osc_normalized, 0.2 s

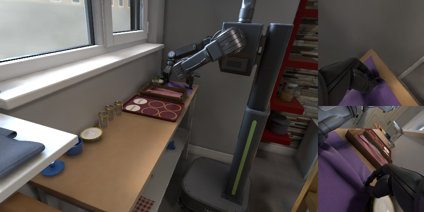R 552 -243 42, 7 1 -100, -14 99 0, 0, tips 11 37 102, 20 43 104, 5 38 53, -9 36 47, -18 35 42. L 368 -268 12, 0 1 -100, -14 99 1, 0, tips 14 -33 103, 15 -45 103, 5 -38 53, -8 -36 47, -19 -35 43. Base. Camera -54 1107 514, 40 -81 -43, -88 -47 5

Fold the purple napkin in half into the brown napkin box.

[0.000, 0.000, 0.000, 0.000, 0.000, 0.000, 1.00, 0.000, 0.000, 0.000, 0.000, 0.000, 0.000, 0.000, 0.000, 0.000, 0.000, 0.000, 0.000, 0.000, 0.000, 0.000, -0.008, -0.004, 0.025, 0.000, 0.000, 0.000, 1.00, 0.000, 0.000, 0.000, 0.000, 0.000, 0.000, 0.000, 0.000, 0.000, 0.000, 0.000, 0.000, 0.000, 0.000, 0.000, 0.000, 0.000, 0.000]
